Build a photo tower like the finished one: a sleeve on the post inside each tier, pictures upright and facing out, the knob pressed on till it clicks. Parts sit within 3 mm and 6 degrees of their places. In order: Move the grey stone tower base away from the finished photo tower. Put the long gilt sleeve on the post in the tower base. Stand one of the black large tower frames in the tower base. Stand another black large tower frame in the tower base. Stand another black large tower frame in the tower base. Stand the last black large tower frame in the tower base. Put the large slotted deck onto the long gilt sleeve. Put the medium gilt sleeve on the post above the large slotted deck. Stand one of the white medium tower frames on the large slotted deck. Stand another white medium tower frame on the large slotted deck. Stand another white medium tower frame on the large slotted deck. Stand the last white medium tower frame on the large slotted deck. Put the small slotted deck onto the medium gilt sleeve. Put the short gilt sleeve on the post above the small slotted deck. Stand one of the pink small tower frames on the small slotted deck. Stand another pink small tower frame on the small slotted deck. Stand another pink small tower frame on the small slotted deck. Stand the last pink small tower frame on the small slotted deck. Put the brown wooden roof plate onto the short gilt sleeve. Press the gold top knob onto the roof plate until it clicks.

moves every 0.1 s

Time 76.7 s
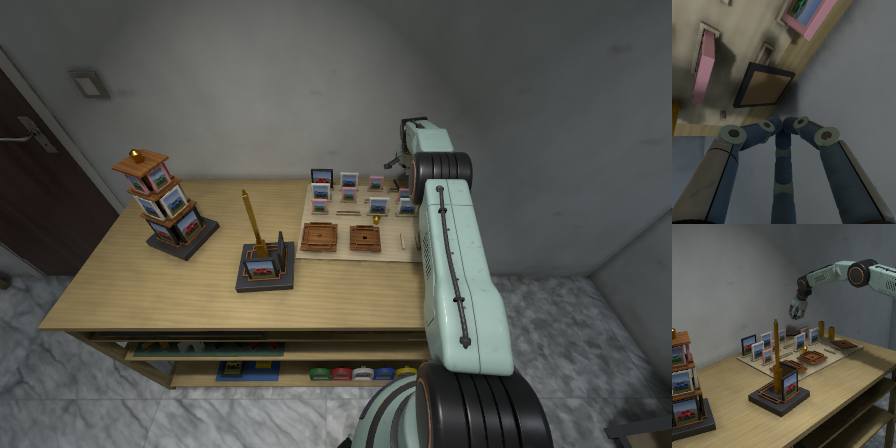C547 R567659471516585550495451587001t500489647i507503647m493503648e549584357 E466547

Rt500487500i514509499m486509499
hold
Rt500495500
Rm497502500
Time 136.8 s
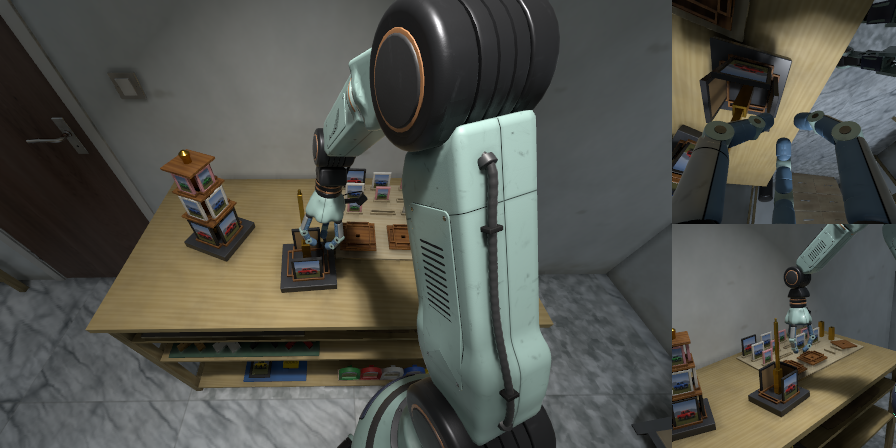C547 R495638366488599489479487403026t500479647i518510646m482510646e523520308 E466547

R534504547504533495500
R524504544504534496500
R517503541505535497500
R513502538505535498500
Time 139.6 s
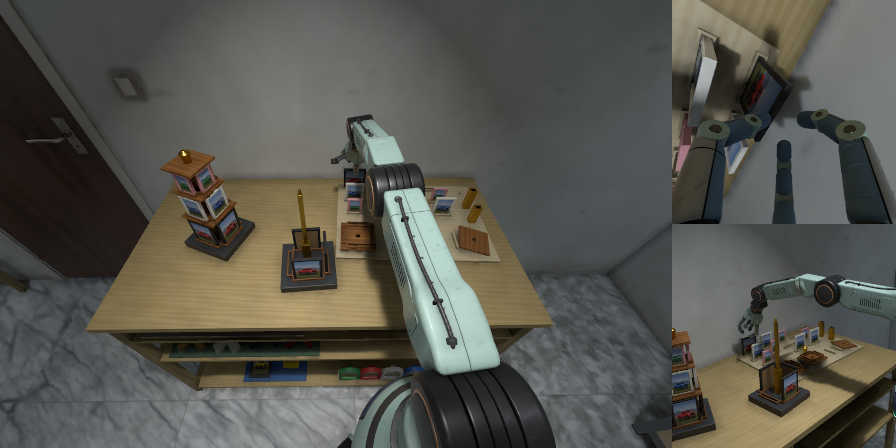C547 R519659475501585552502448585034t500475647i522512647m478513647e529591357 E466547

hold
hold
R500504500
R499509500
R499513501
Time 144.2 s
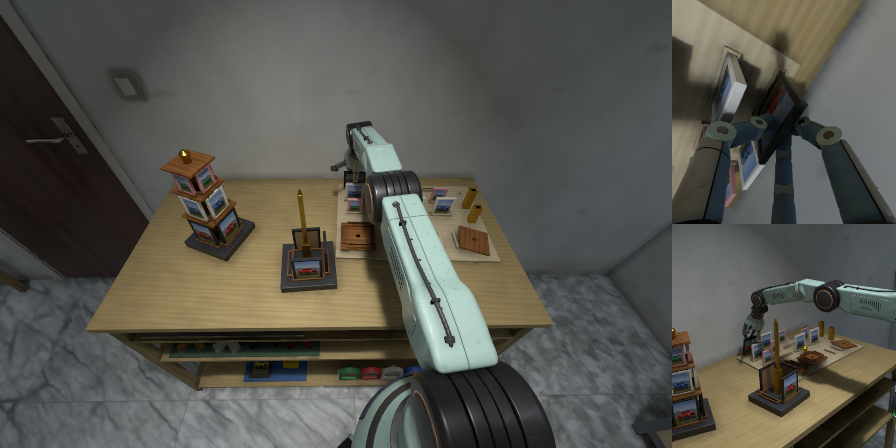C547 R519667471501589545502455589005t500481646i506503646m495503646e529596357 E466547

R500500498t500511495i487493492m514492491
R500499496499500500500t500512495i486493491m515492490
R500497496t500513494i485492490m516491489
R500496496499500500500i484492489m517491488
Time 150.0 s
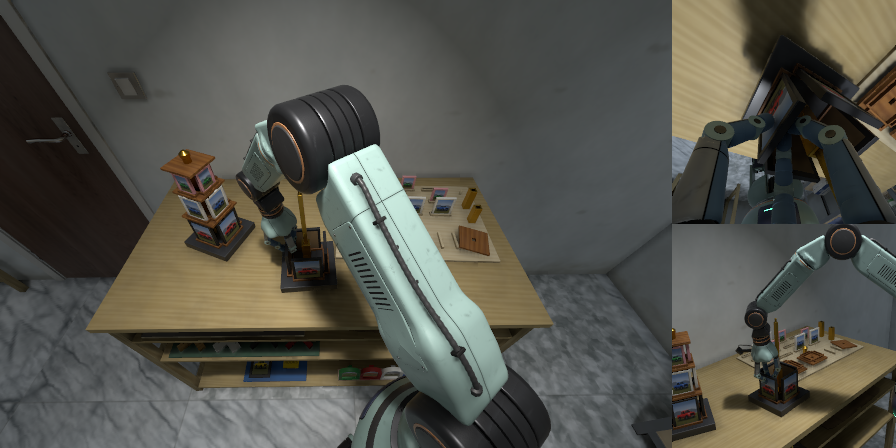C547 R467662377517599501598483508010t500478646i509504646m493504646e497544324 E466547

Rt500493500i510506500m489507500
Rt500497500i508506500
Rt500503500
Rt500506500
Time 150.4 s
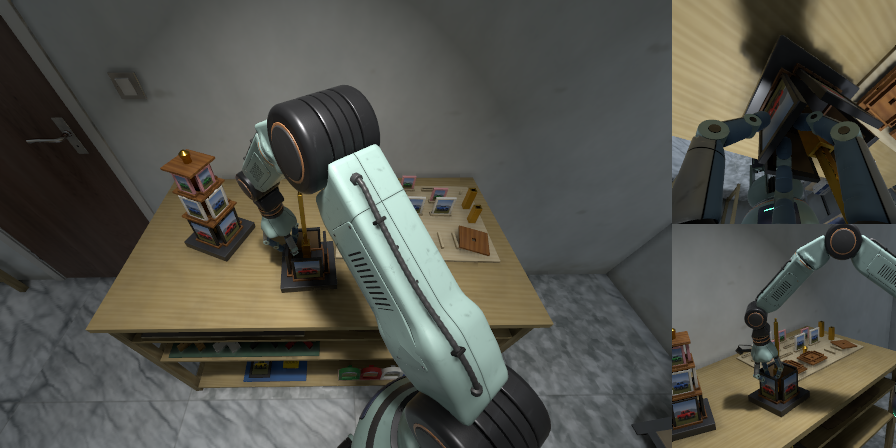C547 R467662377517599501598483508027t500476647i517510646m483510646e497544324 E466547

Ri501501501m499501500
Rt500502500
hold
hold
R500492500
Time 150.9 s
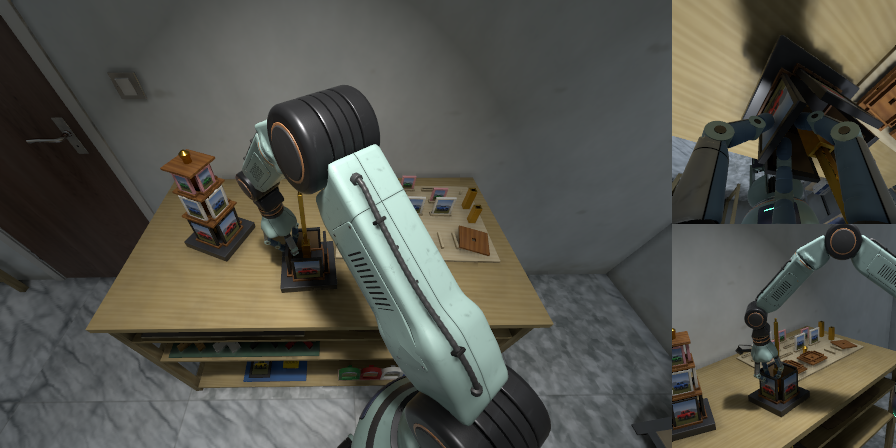C547 R467662377517599501598483508026t500479646i518510647m482510646e497544324 E466547

R500482501
R498473503
R495469508
R487474524
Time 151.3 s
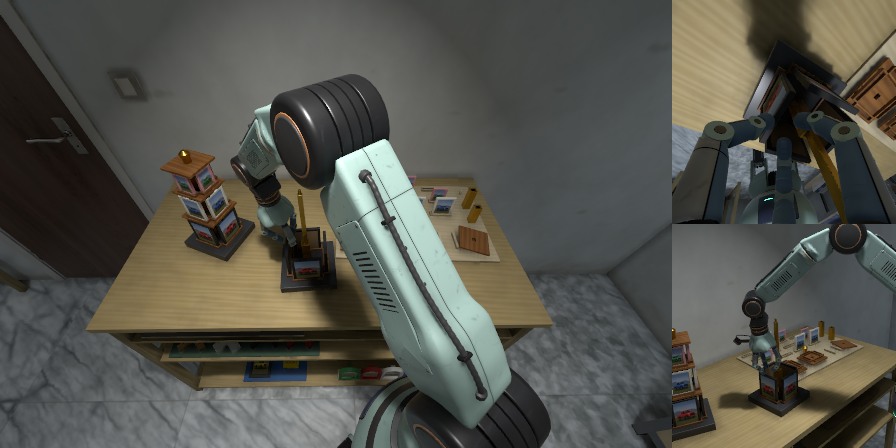C547 R466652379517599501598483508026t500479646i518510647m482510646e499540321 E466547

R483482540t500494500i505503500m495503500
R492490553500501501500t500482500i515509500m484509500
R507494559500502502500t500471500i525514500m475514500
R528500553501503504500t500465500i532518500m468518500
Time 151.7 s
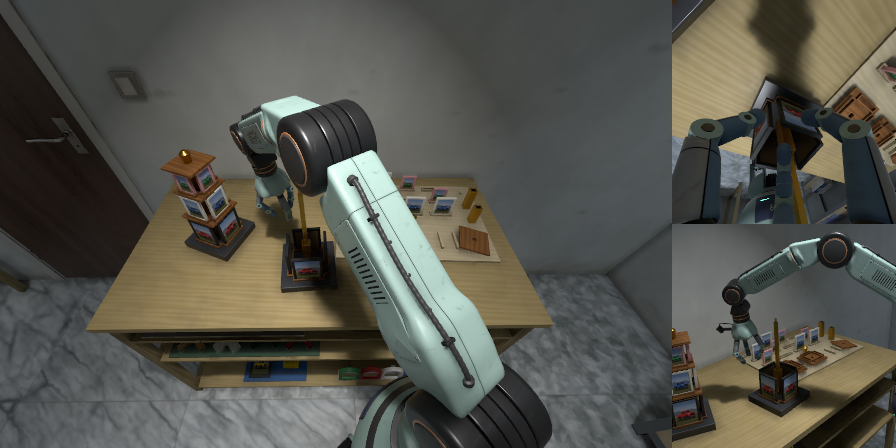C547 R463646400516599500599484507055t500463647i530517647m470517647e498552331 E466547

R543505545501504505500t500462500i535520500m465520500
R553515529501504506500t500467500i532518499m468518499
R557526514500504506500m479512499
R555532499500504505500t500490499
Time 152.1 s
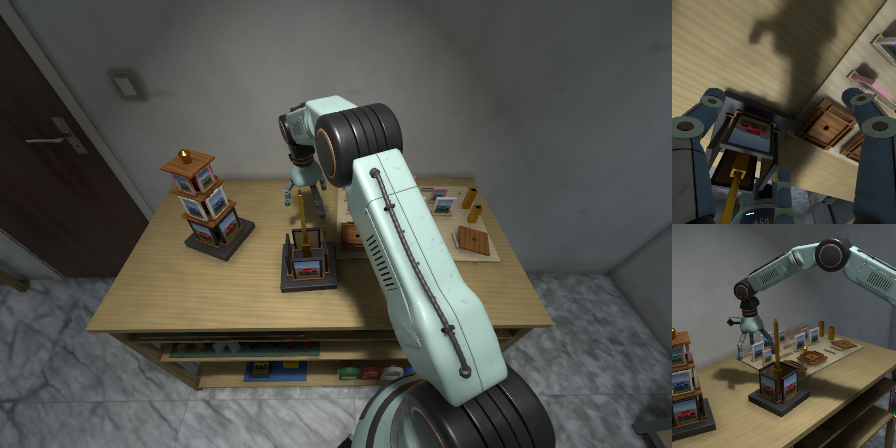C547 R481651413508600500600492502135t500424648i566538648m435538647e510555339 E466547

R550537490501503503500
R541537485
R531533486500500501500
R520528490
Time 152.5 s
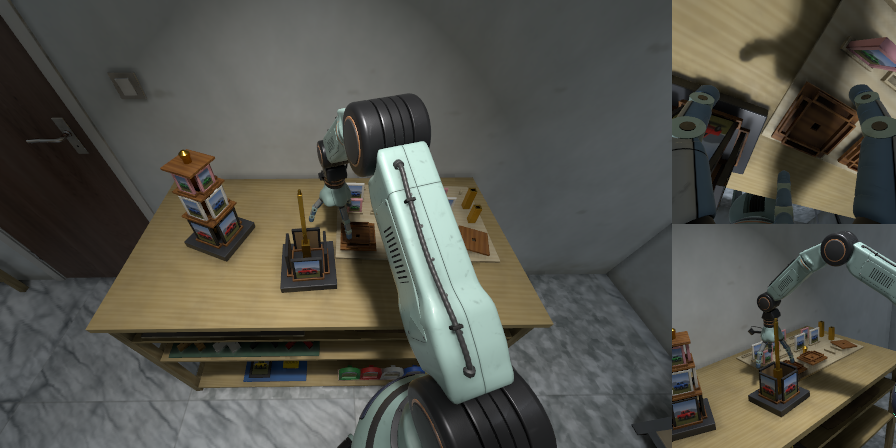C547 R503668408503600500600497498142t500418647i572541647m429541647e519552341 E466547

R511523494
R504514497
R501507499
hold
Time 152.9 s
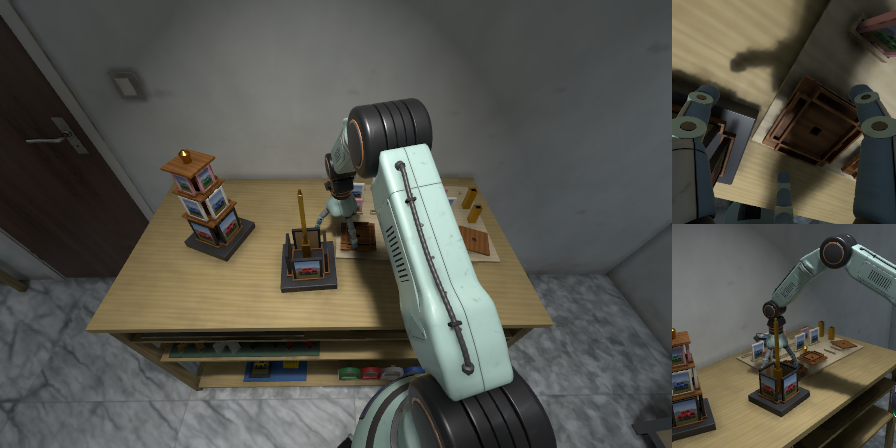C547 R506675406503600500600497498142t500418647i572541647m429541647e519555343 E466547

hold
hold
R499503500
R499508499
R499515499
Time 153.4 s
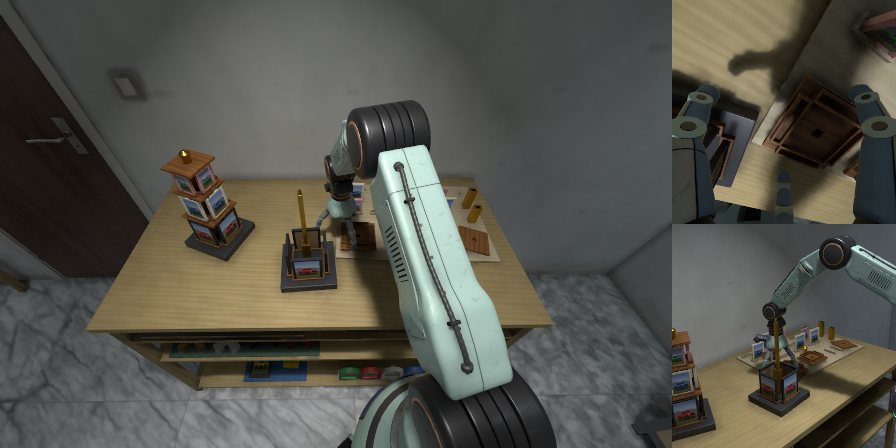C547 R505677406503600500600497498142t500418647i572541647m429541647e519556343 E466547

R500518500
R500516500
R500511500
hold
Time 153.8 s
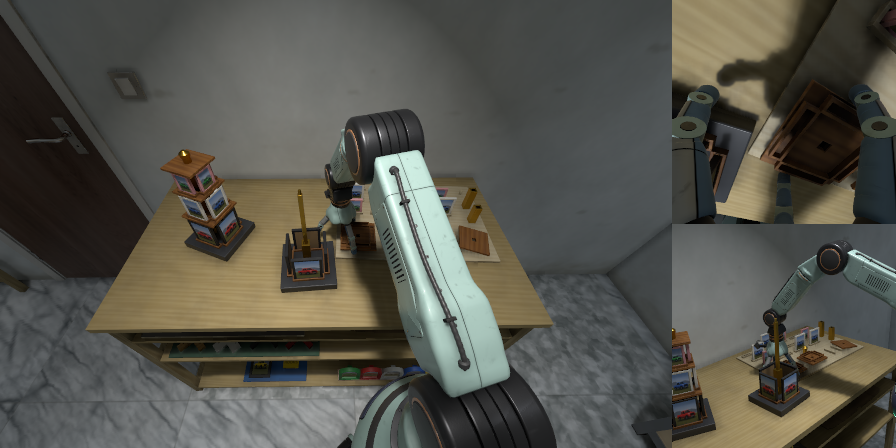C547 R505683406503600500600497498142t500418647i572541647m429541647e518560345 E466547

R500501500
R500500500t500505500i495498500m505498500
hold
Rt500505500i496498500m504498500
Rt500504500m503498500
Ri501501500m499500500
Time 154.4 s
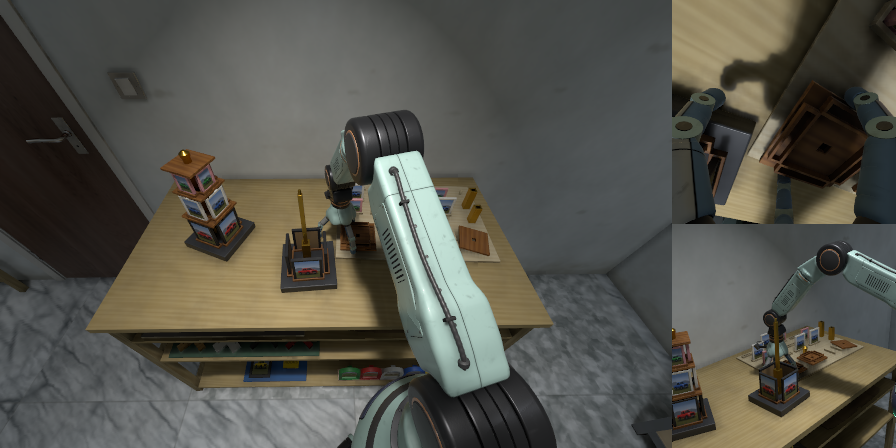C547 R505684406503600500600497498137t500425647i568539647m433538647e518560346 E466547

Rt500503500
Rt500502500
Rt500503500
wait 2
Rt500501500
hold
Rt500499500i496497501m504498501
Rt500505502i487492504m513493504
Rt500501500i496497500m504498500
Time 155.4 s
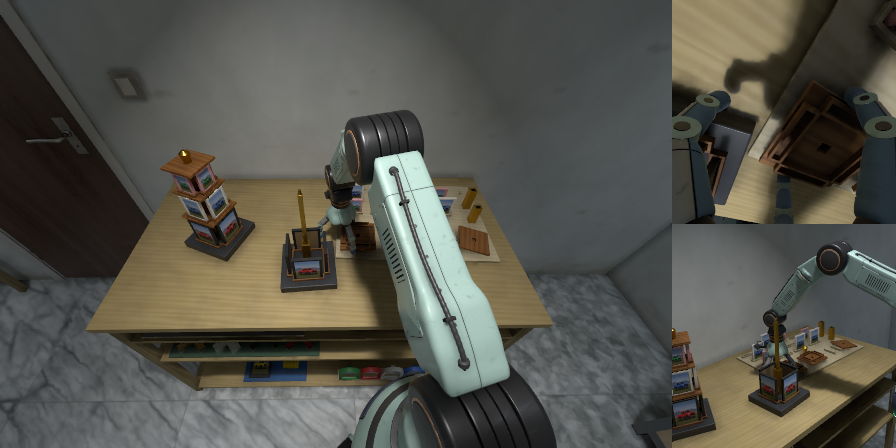C547 R505684406503600500600497498132t500430647i567538647m434538647e518560346 E466547

Ri501501499m499501499
hold
Ri501503500
Rt500501499
Rt500499500i498499501m502500501
Rt500505501i487493503m512494503
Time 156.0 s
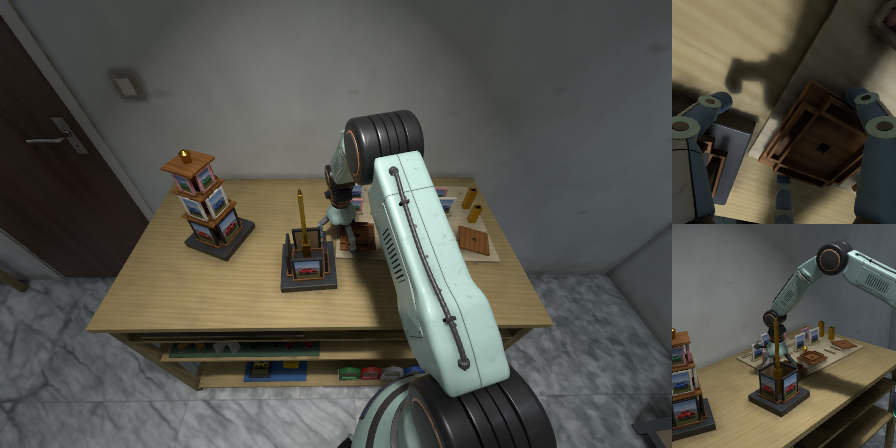C547 R505684406503600500600497498134t500431647i568539646m433538646e518560346 E466547

Rt500513502i476487504m523487504
Rt500519501i470483503m530483503
Rt500515501i471486503
hold
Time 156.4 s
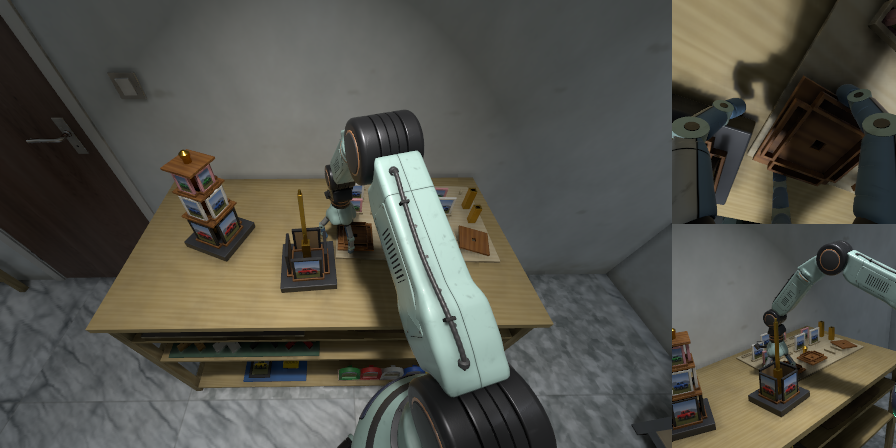C547 R505684406503600500600497498114t500448648i565529648m435529648e518560346 E466547

hold
hold
hold
hold
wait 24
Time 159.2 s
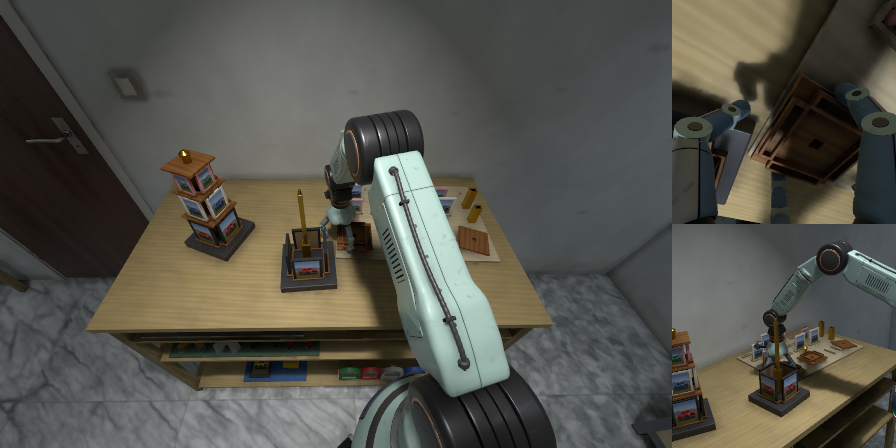C547 R505684406503600500600497498111t500451649i565528648m435527648e518560346 E466547

R500498500
R500495500
R500490500
R500486500
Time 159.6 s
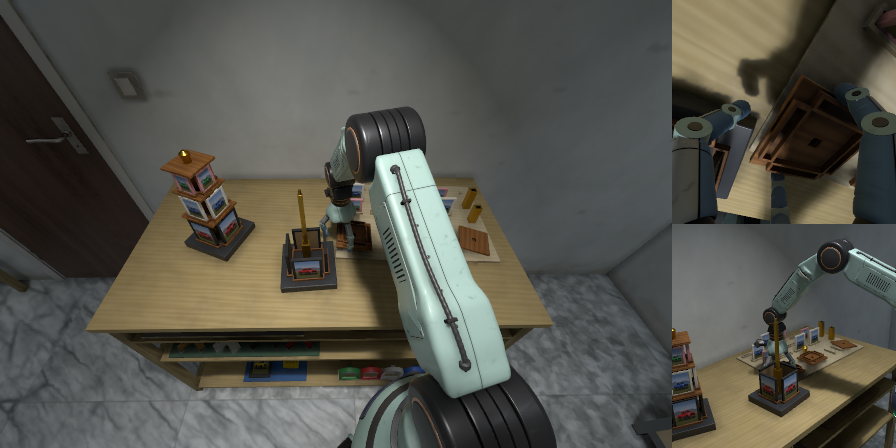C547 R505681406503600500600497498111t500451649i565527648m435527648e519559345 E466547

R500485500
R500486500
R500491500
R500494500
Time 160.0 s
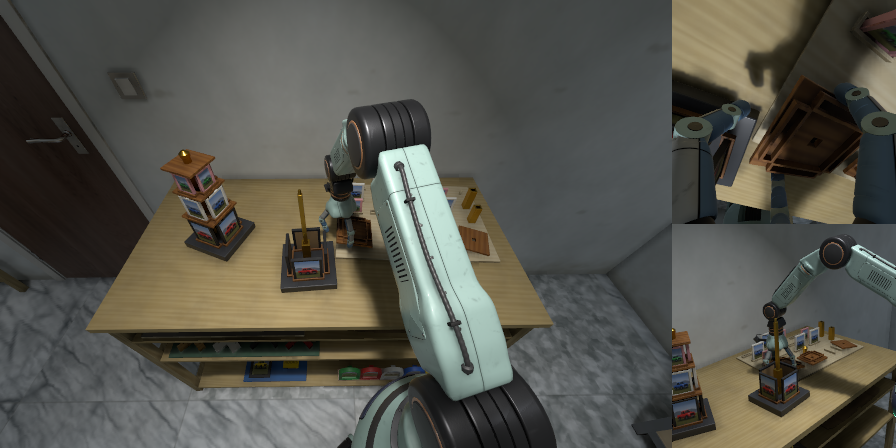C547 R505676406503600500600497498111t500451649i565527648m435527648e519555343 E466547

hold
hold
hold
hold
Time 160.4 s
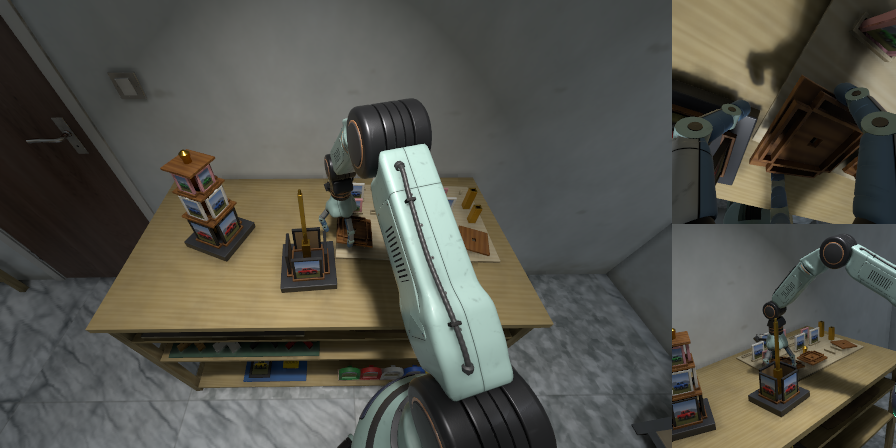C547 R505675406503600500600497498111t500451649i565527648m435527648e519555343 E466547

hold
hold
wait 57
R500492500
R500483500500498500500
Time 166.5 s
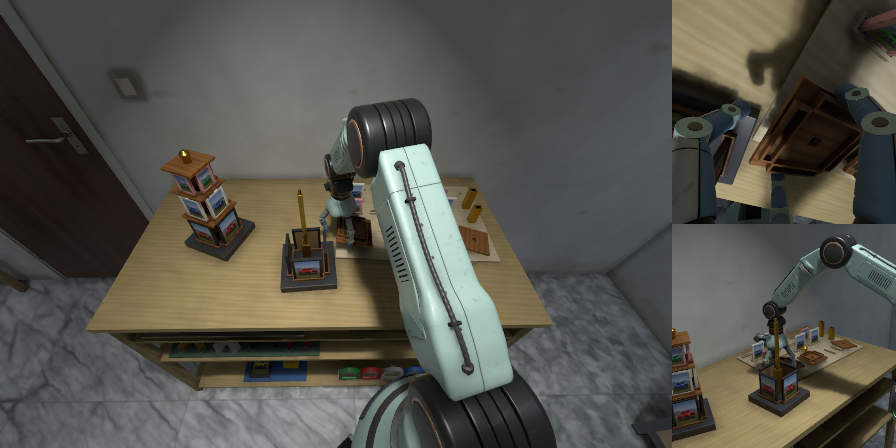C547 R505674406503600500600497498111t500451649i565527648m435527648e519554342 E466547

R499470498501494500500
R497459496501490500500
R495452494502484500500
R493451492502478500500
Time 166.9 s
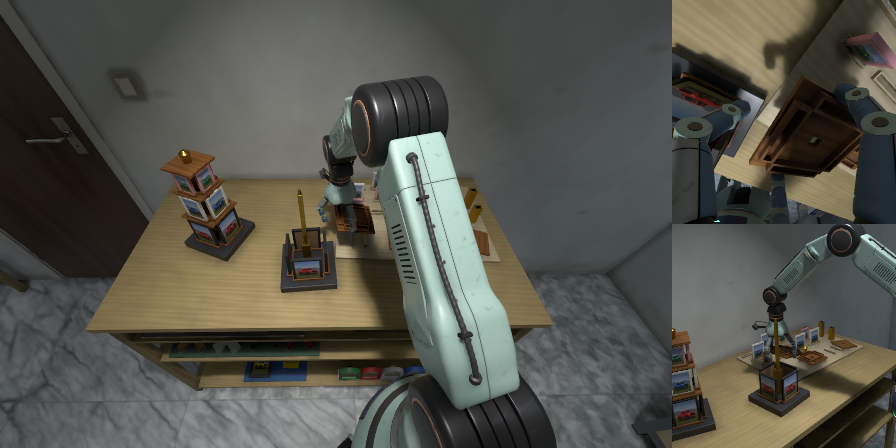C547 R504658405503600503599497514111t500451649i565527648m435527648e520543335 E466547

R493457492502474499500
R493463493503472499500
R493467493503471499500
R494469493503471498500
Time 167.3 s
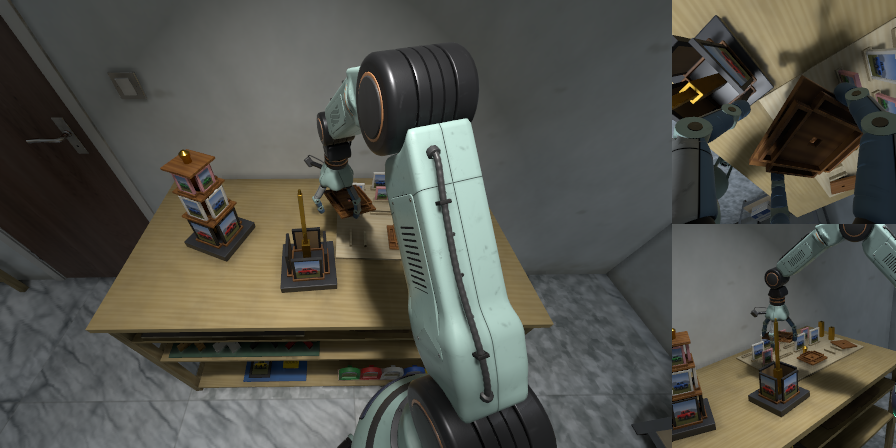C547 R501641401501600508585495553111t500451649i565527648m435527648e521533325 E466547

R495471494503471498500
R494472494503472498500
R493472494503471497500
R492471493504471497500
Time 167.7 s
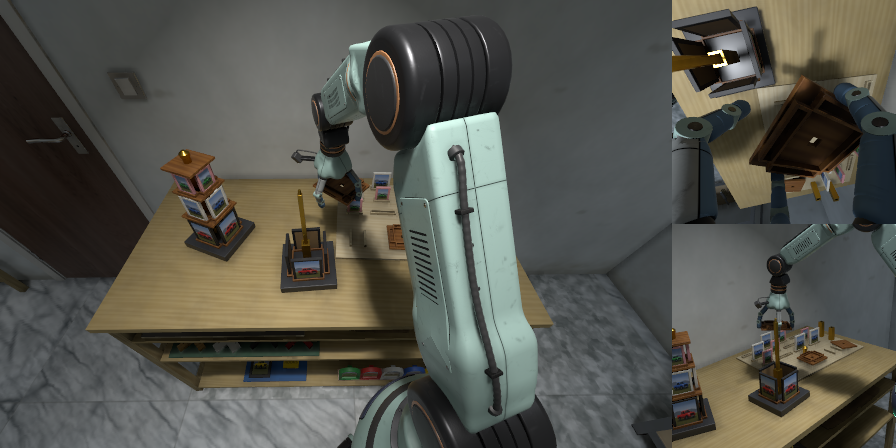C547 R498628399500599513554489583111t500451649i565527648m435527648e522526317 E466547

R490470491504471497500
R488468488504472496500
R484464484504474496500
R480461480503475496500
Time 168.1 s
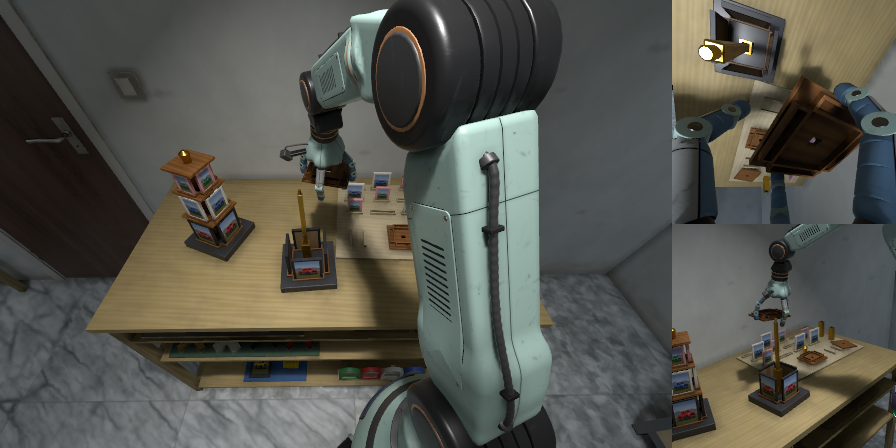C547 R493614394498598519514482597111t500451649i565527648m435527648e524519306 E466547

R477465477502481497500
R477471476502487498500
R481485478501492499500
R486497483
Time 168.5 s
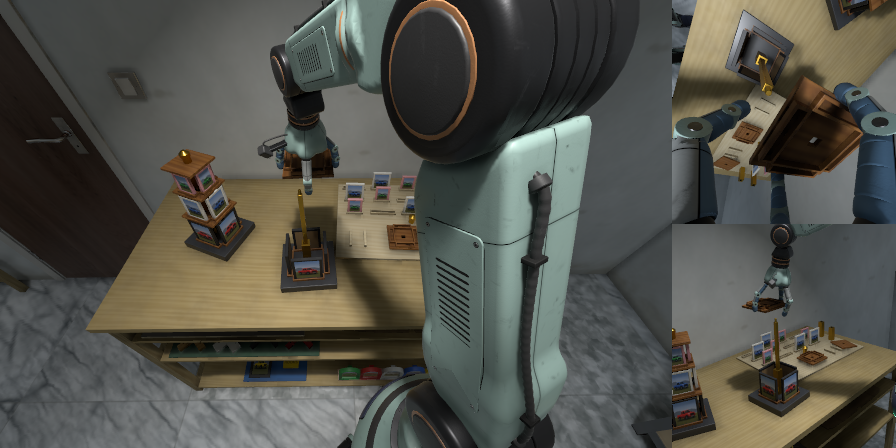C547 R484602384497598521491478597111t500451649i565527648m435527648e524515297 E466547

R493502490500499500500
R497502495
hold
R500500500
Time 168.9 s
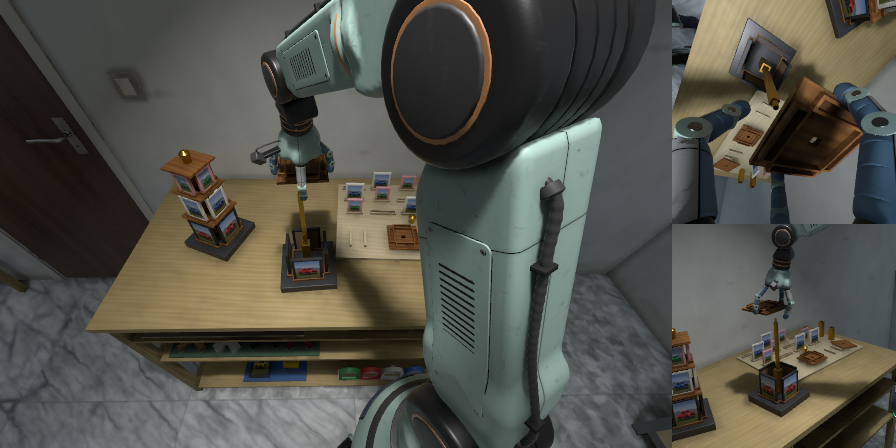C547 R482603381497598521490478597111t500451649i565527648m435526648e524514295 E466547

hold
hold
hold
R500501495
R499502490
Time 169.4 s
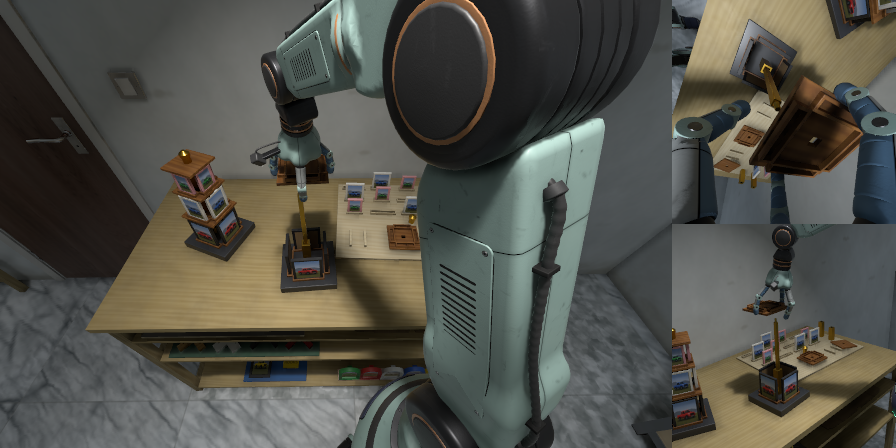C547 R482603380497598521491479597111t500451649i565527648m435526648e524514295 E466547

R498503482
R497504476
R497506474
R498507476
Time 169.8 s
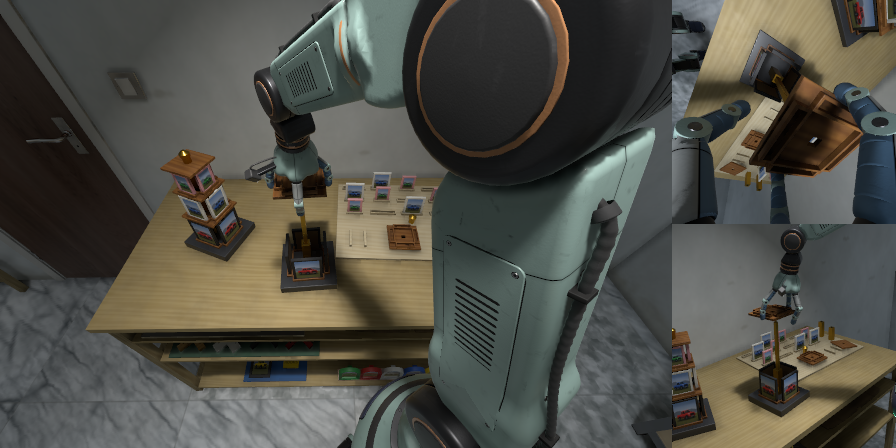C547 R480605370497598522491478597111t500451649i565527648m435526648e526512289 E466547

R498509485
R499510493500501500500
R499510498
R500508500
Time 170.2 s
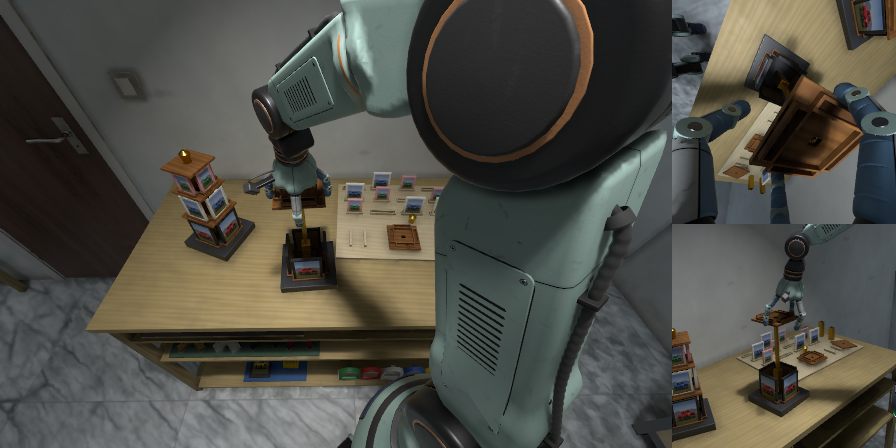C547 R480610367497598522491478597111t500451649i565527648m435526648e527511287 E466547

R500504500
hold
hold
R500500500501499500500
R500502499
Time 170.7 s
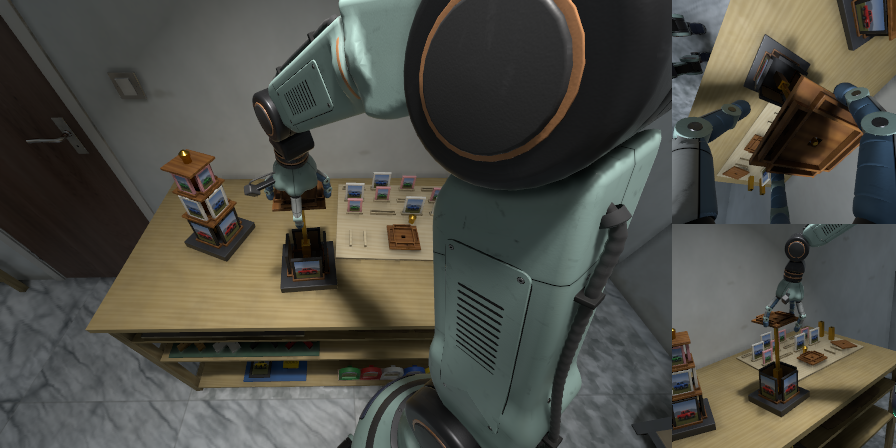C547 R480610367497597522491478597111t500451649i565527648m435526648e526512288 E466547

R500504499501500500500
R500505500
R500506500
R500506500
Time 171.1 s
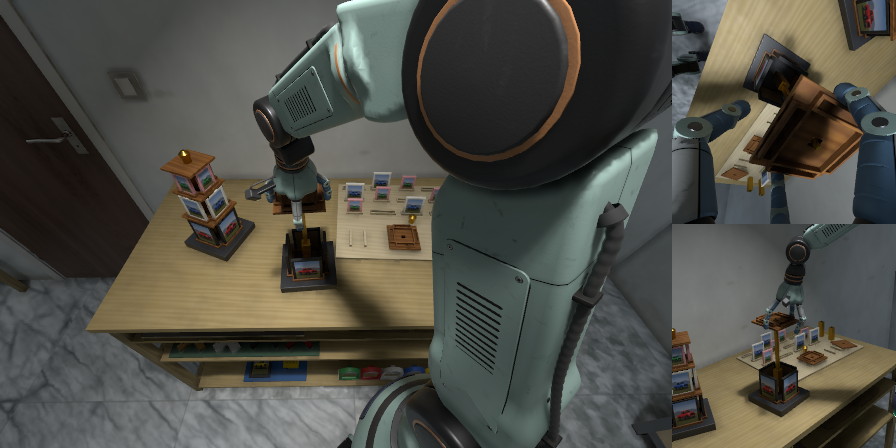C547 R480613366497597523491477597111t500451649i565527648m435527648e526512288 E466547

hold
hold
hold
R500504500497500500500
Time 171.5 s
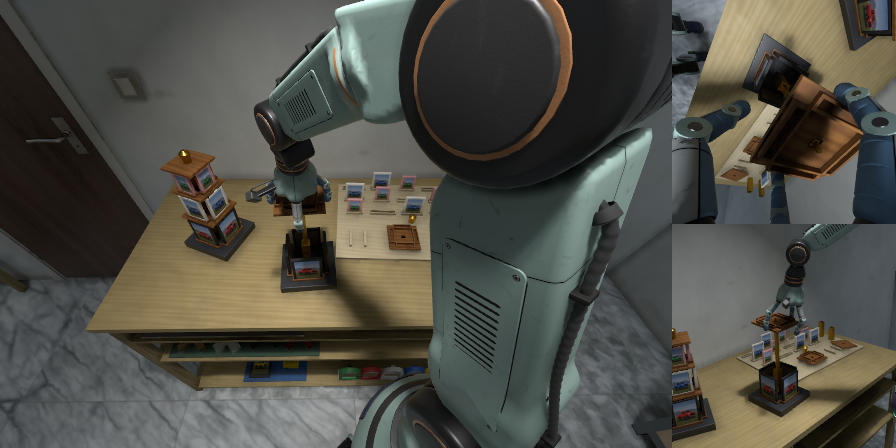C547 R480613366497597523491477597111t500451649i565527648m435527648e526512288 E466547

R500509501493500499500
R500516501492500499500
R500525501494500499500
R500538501496500500500
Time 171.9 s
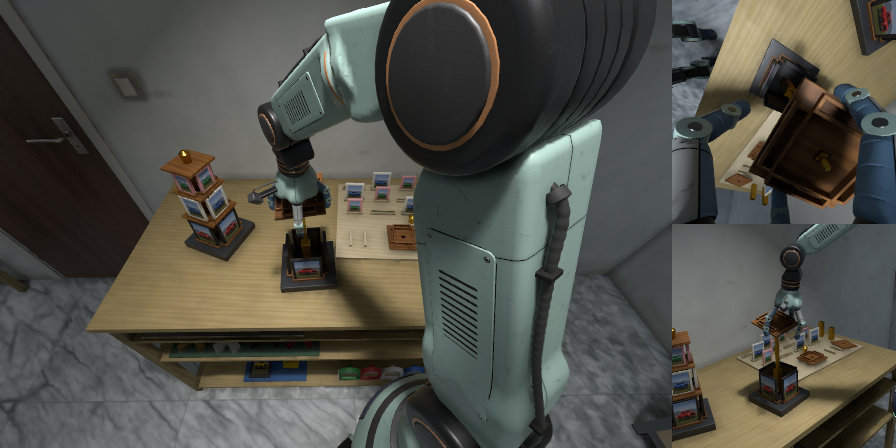C547 R480619367498599514491486599108t500451649i564527648m438525647e522514294 E466547

R500548500498500500500
R499559500
R499570499m528495505
R497503505499500500500t500497500i474492507m521492506
